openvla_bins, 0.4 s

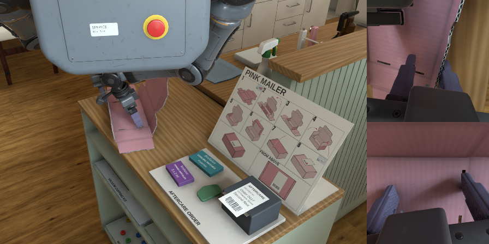R -192 -19 1420, 28 71 65, 43 51 -74, 94. L -295 -100 1472, 17 80 57, -95 29 -13, 36. Base. Camera 801, 1 -83 -56

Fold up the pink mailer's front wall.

128 128 128 128 128 128 255 120 148 130 110 115 149 98 128 128 128
